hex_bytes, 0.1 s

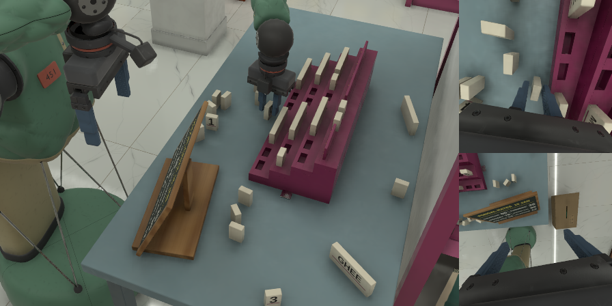R -187 516 610, 0 100 0, -24 0 -97, 110. L 106 846 1019, 0 100 0, 85 0 -53, 27. Base. Camera 877, 0 70 71, 100 0 0

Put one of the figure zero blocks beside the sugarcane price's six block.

800800800800800800000800800800800800800FFF800800800
